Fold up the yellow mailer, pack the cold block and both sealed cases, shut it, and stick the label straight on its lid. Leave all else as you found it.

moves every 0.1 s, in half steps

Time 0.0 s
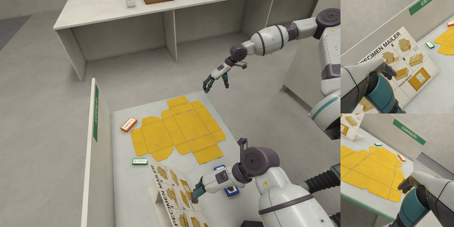C545 R564690489499600500401499483119t521486652i530630654m506630655e698603494 L528679317500600500599500517119t522514652i530370654m506370654e592648214

hold
L500502500
R500502500
Re497492503 Le502494499
Re495486504 Le504490498
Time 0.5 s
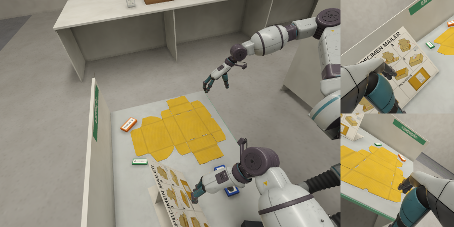C545 R564691489500600500401500483119t521486652i530630654m506630655e698603494 L528679317500600500599500517119t522514652i530370654m506370654e593647214

Re494480507 L500500500e506486498
Re492480507 Le506488498
Re492476507 L500502500e508482499
Re490474508 Le508482499
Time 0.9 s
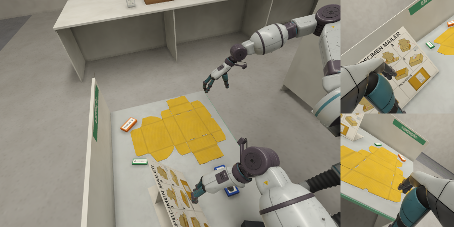C545 R564690489500600500401500483119t521486652i530630654m506630655e696599495 L528679317500600500599500517119t522514652i530370654m506370654e594644214

Re489472511 Le508480499
R500502500e489472511 Le508478499
Re489470509 Le508476499
Re489472509 Le508478499
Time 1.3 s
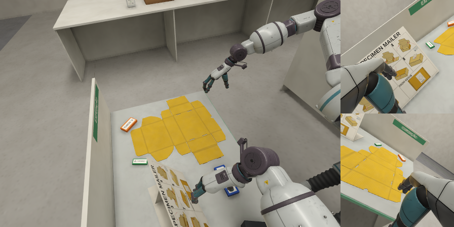C545 R564691489500600500401500483119t521486652i530630654m506630655e694593497 L528679317500600500599500517119t522514652i530370654m506370654e595640214

Re489470509 Le508478499
Re489470509 Le508478499
Re487472510 Le508478499
Re487472510 Le509476501
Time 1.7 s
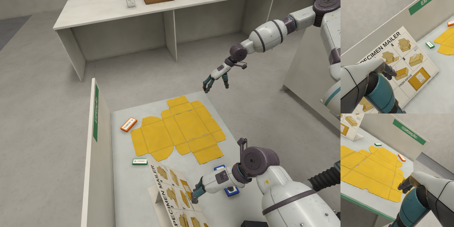C545 R564691489499600500401499483119t521486652i530630654m506630655e692588499 L528679317500600500599500517119t522514652i530370654m506370654e597635214

Re487470510 Le509474501
R500498500e487470510 Le509472501
Re488476507 Le509476501
Re490480506 Le507480501
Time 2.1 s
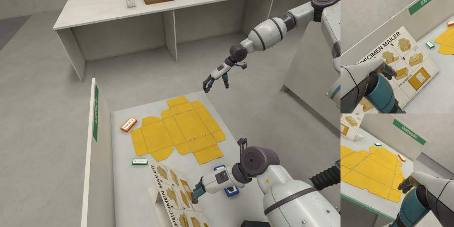C545 R564690489499600500401499483119t521486652i530630654m506630655e689582501 L528679317500600500599500517119t522514652i530370654m506370654e599630214

Re491486506 L502500499e504486500
Re495486504 L500496500e504486500
R502498499 L500498500e503490501
R500496500
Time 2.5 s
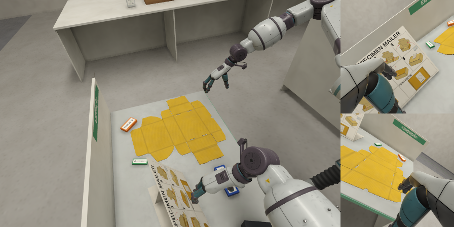C545 R564690489500600500401500483119t521486652i530630654m506630655e688580502 L528679317500600500599500517119t522514652i530370654m506370654e600627214

hold
hold
hold
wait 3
B500498500
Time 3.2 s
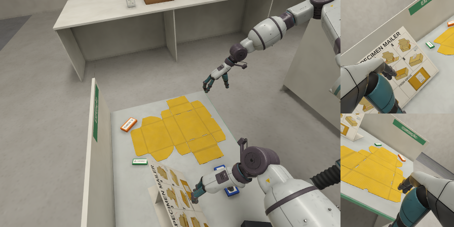C545 R564690489500600500401500483119t521486652i530630654m506630655e688580502 L528679317500600500599500517119t522514652i530370654m506370654e600627214

B499496501
B499493501
R501502502 B498491501
B498489501
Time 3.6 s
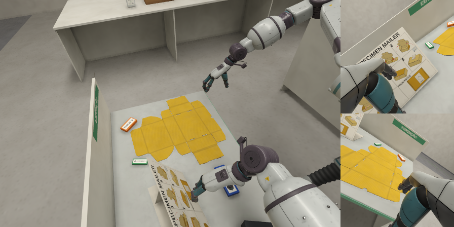C545 R564690491499600500401500483119t521486652i530630654m506630655e687579504 L528679319500600500599500517119t522514652i530370654m506370654e600627216

B498487502
B498485503
B497482503
B496480503
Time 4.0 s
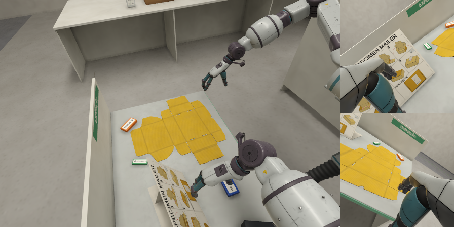C545 R563690496500600500402500482119t521486652i530630654m506630655e686579510 L528679324500600500598500518119t522514652i530370654m506370654e601627222

B496478503
B496476503
B496474504
B496472504
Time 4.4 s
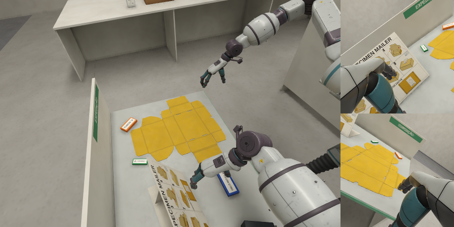C545 R561690505499600500402499482119t521486652i530630654m506630655e685579520 L529679332500600500598500519119t522514652i530370654m506370654e602627230

B495471505
B495469505
B494467505
B494465505
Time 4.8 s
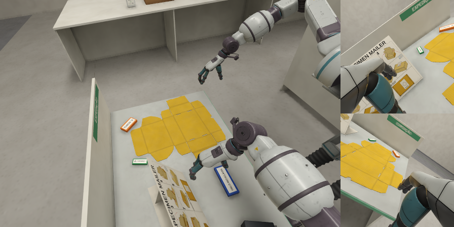C545 R559690515499600500402500480119t521486652i530630654m506630655e682579532 L529679342500600500598500520119t522514652i530370654m506370654e603627241

B494464505
B494463505
B494462505
B494461506
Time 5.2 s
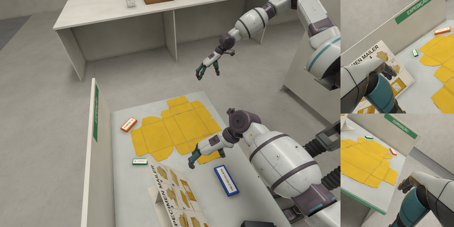C545 R556690528500600500402500479119t521486652i530630654m506630655e679579547 L528679355500600500598500521119t522514652i530370654m506370654e604627255

B493460506
L500500500 B493458506
B493458506
B493457507
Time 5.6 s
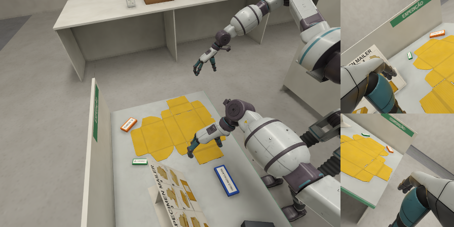C545 R553690543499600500403499477119t521486652i530630654m506630655e675579563 L528679368500600500597500523119t522514652i530370654m506370654e606627270

B493457507
B493456507
B493457506
R500500500 B493456506
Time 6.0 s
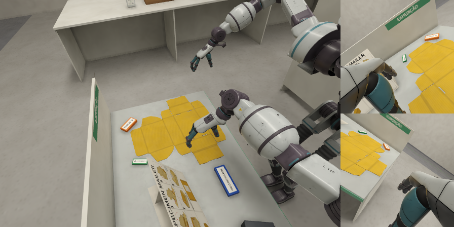C545 R549690557499600500403499475119t521486652i530630654m506630655e671579580 L527679383500600500597500525119t522514652i530370654m506370654e607627286

B493456506
B493456507
B492457507
B493457506
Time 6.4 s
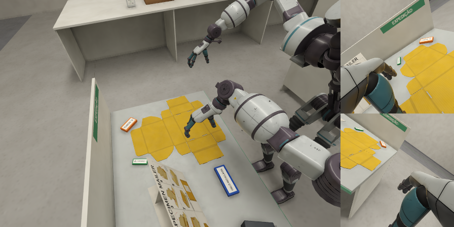C545 R545690573500600500404500473119t521486652i530630654m506630655e666579598 L526679398500600500596500527119t522514652i530370654m506370654e608627302

B493458506
B493458506
B493459506
B493460506
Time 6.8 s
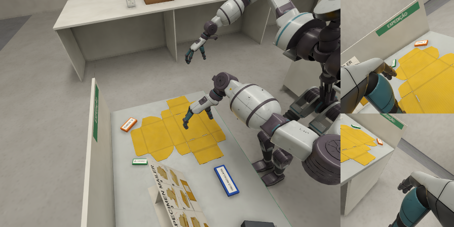C545 R541690587499600500404499472119t521486652i530630654m506630655e662579614 L525679412500600500596500528119t522514652i530370654m506370654e608627318

B494461506
B494462506
B494463505
B494465505
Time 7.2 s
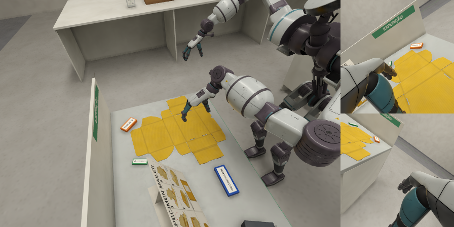C545 R536690600500600500405500470119t521486652i530630654m506630655e657579629 L524679424500600500595500530119t522514652i530370654m506370654e608627332

B494466505
B495468505
B495469505
B495471504
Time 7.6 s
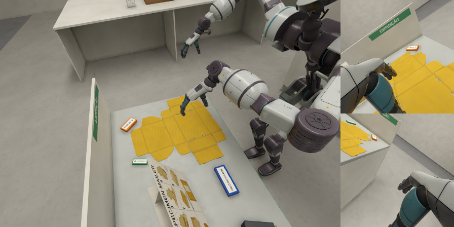C545 R533690611499600500405499469119t521486652i530630654m506630655e653579642 L523679435500600500595500531119t522514652i530370654m506370654e608627344

B495473504
B496475504
B496476504
B496478503
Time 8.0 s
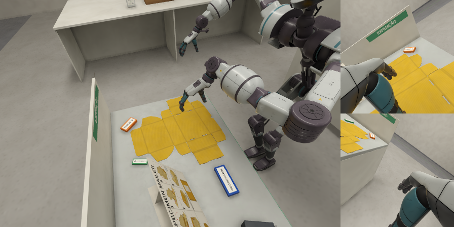C545 R530690620499600500405499468119t521486652i530630654m506630655e649579652 L522679444500600500595500532119t522514652i530370654m506370654e608627354

B497481502
B497483502
B498485502
B498487502
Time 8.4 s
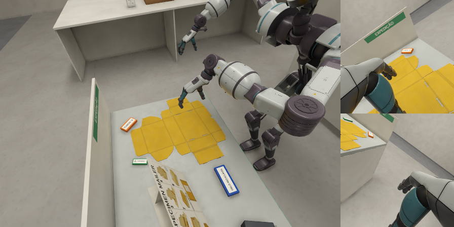C545 R528690626500600500405499467119t521486652i530630654m506630655e647579659 L521679450500600500594500533119t522514652i530370654m506370654e608627360

B498490502
B498492501
B499495501
B500497500
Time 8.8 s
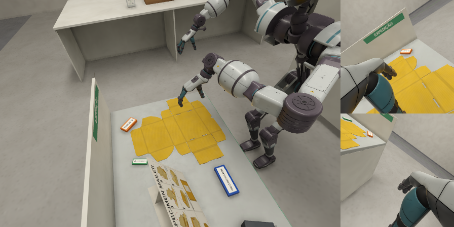C545 R527690629500600500406499467119t521486652i530630654m506630655e646579662 L520679453500600500594500533119t522514652i530370654m506370654e608627363

hold
hold
hold
hold
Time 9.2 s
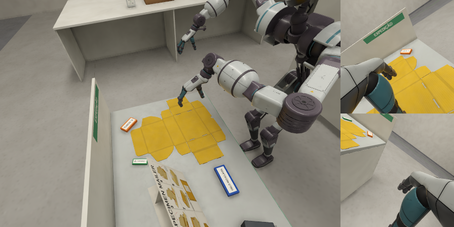C545 R526690629500600500406500467119t521486652i530630654m506630655e646579662 L520679453500600500594500533119t522514652i530370654m506370654e608627364

hold
hold
Li498500500m500515500
Li495500500m500547489
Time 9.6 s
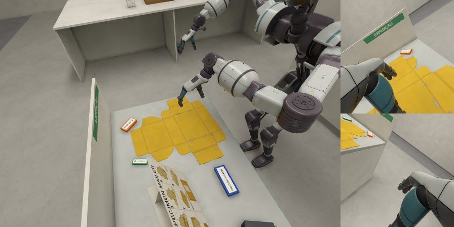C545 R527690629500600500406499467119t521486652i530630654m506630655e646579662 L520679453500600500594500533119t522514652i530370654m506373655e608627364

Li493500499m502568461
Li494500499m503556442
Lm503528452
Lm501507476
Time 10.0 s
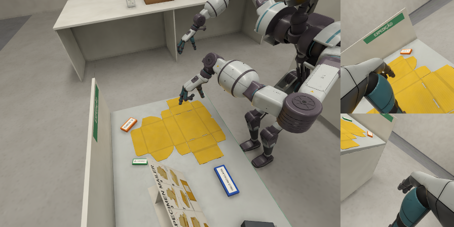C545 R527690629499600500406499467119t521486652i530630654m506630655e646579662 L520679453500600500594500533086t522514652i522371653m509445600e608627364

Lm500501493
hold
hold
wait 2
Ri498500500m500488500
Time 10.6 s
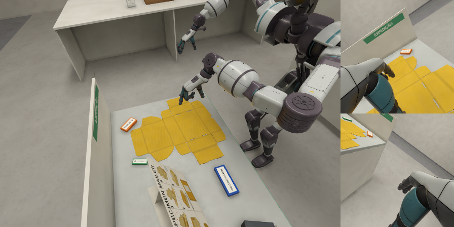C545 R527690629499600500406499467119t521486652i530630654m506630655e646579662 L520679453500600500594500533085t522514652i522371653m508446593e608627364

Ri495500500m500458491
Ri493500499m501433464
Ri494500499m503441446
Rm501468455
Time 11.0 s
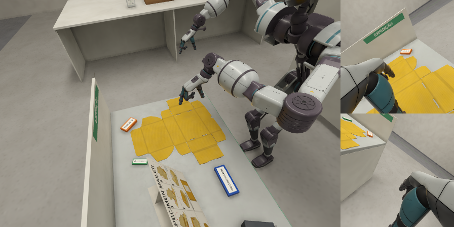C545 R527690629499600500406499467087t521486652i523629653m507558611e646579662 L520679453500600500594500533085t522514652i522371653m508446593e608627364

Rm501491478
Rm501497491
Rm500500493
hold
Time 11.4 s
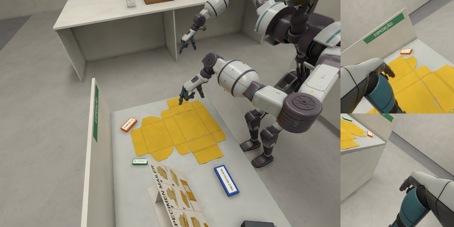C545 R527690629499600500406499467085t521486652i522629653m508554594e646579662 L520679453500600500594500533085t522514652i522371653m508446593e608627364

hold
R499504449t500503501i499490502 L493518488500528500500t500497501i500510502
R497508398499498503500t500506501i500486502 L484538476500556500500t500494501i500514502
R498510363500496504500t500509501i500485501e451492490 L479550463500570500500t500491501i500515501e557518453
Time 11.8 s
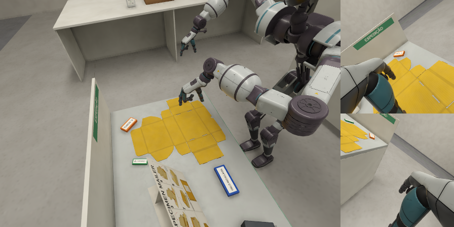C545 R526691617499600499406498466075t522491653i522618655m508555593e641576661 L518683451500600499600500510075t522509653i522382654m508446593e612629360

R497506361500496504500t500510500i500488500e464530506 L479552463503572501500t500490500i500512500e550514458
R497508365497498503500t500510500i500490500e467564515 L480548467503574501500t499489500i499511500e543512467
R496510372497498503500t500511500i500490496e462578518 L482548473503572501500t500489500i500510496e530514479
R496510379498498505500t500511500i501489490e456580514 L481546473503568501500t500489500i501511490e518502486
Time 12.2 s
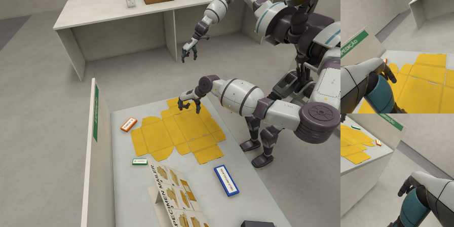C545 R526693589496600499407496465054t522504653i522603652m508555593e634587663 L514693445500600499592499460054t521496653i522397652m509446593e619631354

R495508381498496505500t500510499i502490485e449578508 L482548471503566501500t500490499i502510485e507502495
R497508380t500510494i501495491 L482558471503562501500t500490494i501505491
R497508376499498503500t501511487i501497492 L484572472502560499500t501489487i501503492
R498510373499498503500t502511482i501497495 L488590481502546499500t503489482i501502495
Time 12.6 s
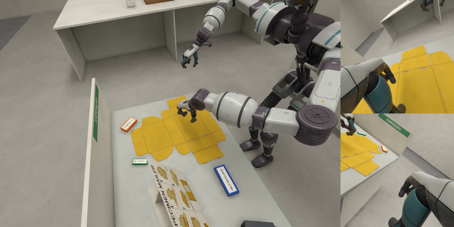C545 R526695565494600498407494463035t523518644i524594638m508555593e622603663 L511705439500600499567500426035t523481644i524406638m508446593e619634355

R495510370498496505500t501509495i501495496 L492594490502524499500t501491495i501505496m500500499e492554518
R497510370t500509503i502490496m500500497 L498576496500508500500t500492503i502510496m500500496e496536512
R498508367498496505500t500500499i500501499m501500500 L500536500t499501499i500500499m500501500
R500508368t501499492m500500501 Lt501501492m500500501
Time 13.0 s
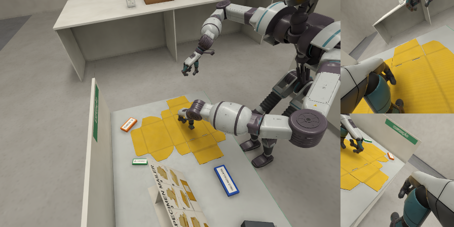C545 R525697538491600496408491461025t524526640i525589634m509555592e603625657 L510718439500600500562500421025t523475640i525411634m509446591e618643358

R505510368500496504500
R511510368500496504500e407608421
R517510368498496505500e413600412
R525508371e418596404
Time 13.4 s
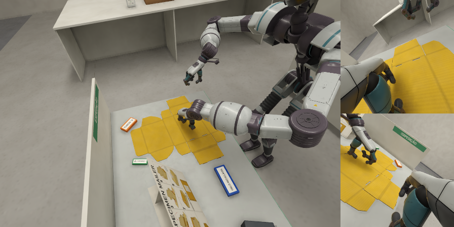C545 R527699512489599495410488459029t524524633i524593635m508555593e585648641 L510718439500600500562500422029t524476633i524408635m508446593e618642358

R534510372500498504500e424594397
R542508375500498504500
R549508376498496505500
R554510379e447578381
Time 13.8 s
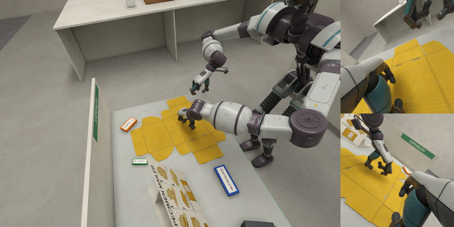C545 R536701486487599493411485457029t524524633i524593635m508555593e571666619 L510717439500600500562500422029t524476633i524408635m508446593e618642358

R558510382500498504500e451572375
R554520388500498504500e464566379
R550536400e480564394
R535560427499498503500e501556428
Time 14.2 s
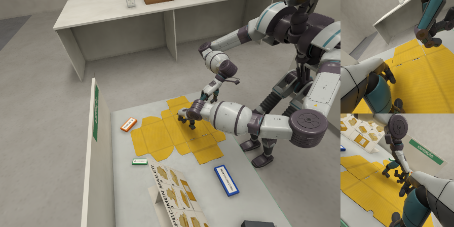C545 R547706465485599493411484457029t524524633i524593635m508555593e564680595 L510717438500600500562500422029t524476633i524408635m508446593e618642358

R520584464e520546475
R507576491e523530504
R501540502
hold
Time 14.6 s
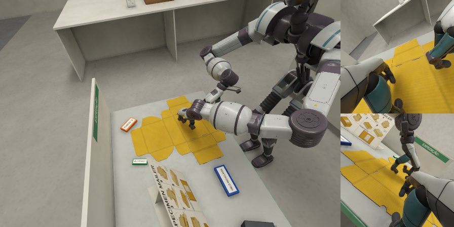C545 R548717462484598493412483456029t524524633i524593635m508555593e567686591 L510717439500600500562500422029t524476633i524408635m508446593e618642357

hold
hold
R500500500
Le507526501
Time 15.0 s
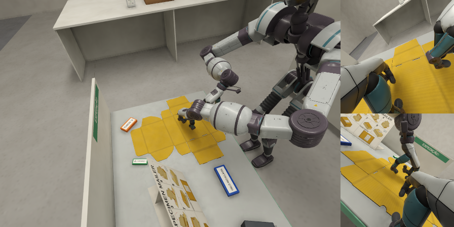C545 R548717462484598492412483456029t524524633i524593635m508555593e567686592 L510717439500600500562500422029t524476633i524408635m508446593e618642357

Le512548504
Le514560507
Le513560512
Le514558514
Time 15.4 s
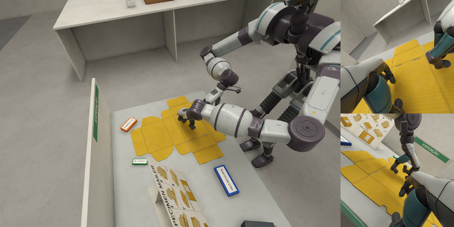C545 R548717462484598492412483456029t524524633i524593635m508555593e567687592 L510717439500600500562500421029t524476633i524408635m508446593e621653359

L502502499e513558516
Le511558517
Le511558521
Le508546519
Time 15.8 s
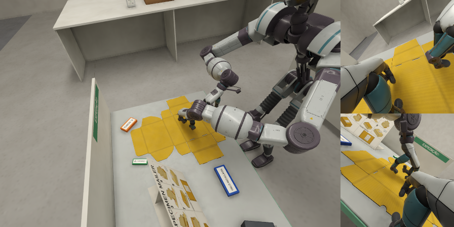C545 R548717462484598492412483456029t524524633i524593635m508555593e567687592 L511717439500600500562500421029t524476633i524408635m508446593e623665362

hold
L500502500
hold
hold
hold
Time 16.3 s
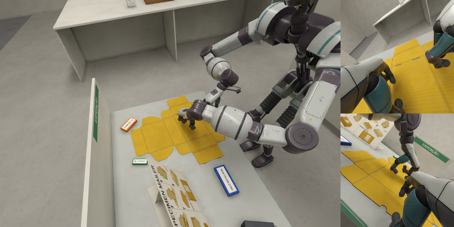C545 R548717462484598492412483456029t524524633i524593635m508555593e567686592 L510717439500600500562500421029t524476633i524408635m508446593e624668364

R506520493 L501522502
R509540490500498500500 L503544501
R507550491 L505558502501498497500
R500540496 L503550501
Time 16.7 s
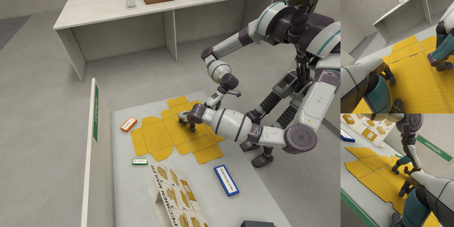C545 R550724460484599493412483455029t524524633i524593635m508555593e569689591 L511724439500600501563501422028t524476633i525409633m508446593e625671365

R497524499 L504538500
hold
L503536501i499499503
Rt501497502 Lt500501502
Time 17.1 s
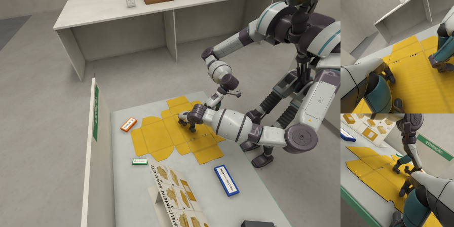C545 R550725460485599493412483455028t524525631i524593635m508555593e570690591 L511724439500600501563501422028t524476632i525408633m508446593e625671365

Rt501497503 Li499498504
R486512497e496498502 Lt500501502
R470508491e492494497 Li499498505
R461508490499502503500t501497503e491494495 Lt500502503
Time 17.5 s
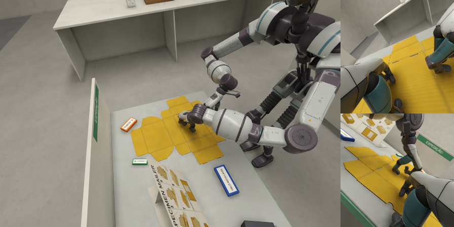C545 R547725459485599493412484455030t524523633i524593635m508555593e569689590 L511724439499600501563501422028t524476633i525409633m508446593e625672365

R466508490 L503536501497502499500i499497505
R479508496
R483506496 Li499496505
R484504498t500502501 Li499495505
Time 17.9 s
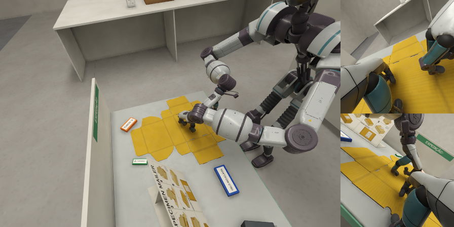C545 R545724459485599493412484456033t525520635i524593635m508555593e567688589 L511724439498600501563502422028t524476633i525409634m508446593e625672365

R486500497
R486496497t499504499 Li499494505
R486492497t499505498 Lt501502502
R484486498 Li499493505
